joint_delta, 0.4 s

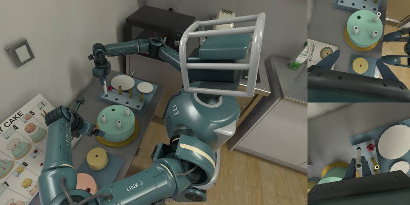R joints 97 28 -100 66 -82 87 41, 583 -195 971, 1 -1 -100, -7 -100 1, 16. L joints 124 50 -124 106 -49 60 126, 439 151 1032, -2 -46 -89, -100 6 -1, 110. Torso joints 386. Base. Camera 116 460 1642, 15 -67 -73, -94 -32 10

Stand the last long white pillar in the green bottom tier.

R560502527582529557583484 B500500500
